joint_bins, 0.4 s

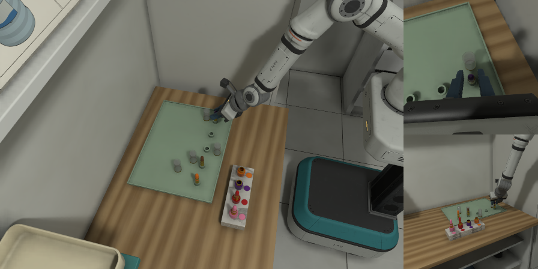R joints -18 53 106 -129 23 -26, 689 128 816, 63 -12 -77, -18 -98 0, 26. Torso joints 536. Camera 513 875 1713, 18 -57 -80, -96 -28 -1

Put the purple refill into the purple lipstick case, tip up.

128 128 128 127 128 129 0 128
